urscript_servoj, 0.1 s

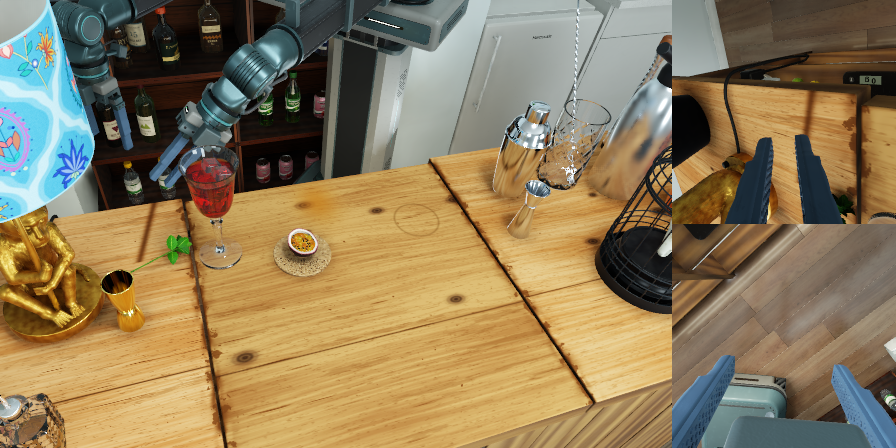R joints 0 153 189 0 -90 0, 794 -170 1016, 0 0 -100, 0 -100 0, 80. L joints 0 150 161 31 -58 36, 888 60 1080, 52 -44 -73, -50 54 -68, 17. Torso joints 766. Camera 1382 600 1688, -64 -27 -72, -46 89 7
servoj([-0.0005, 0.153, 0.189, -0.0003, -1.5710, 0.0006]) # right
rq_move(0) # right
servoj([-0.0086, 0.150, 0.161, 0.5359, -1.0147, 0.6273]) # left
rq_move(199) # left
set_torso([0.766])

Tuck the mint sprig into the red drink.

servoj([-0.0472, 0.160, 0.171, 0.3467, -0.9928, 0.5584]) # left
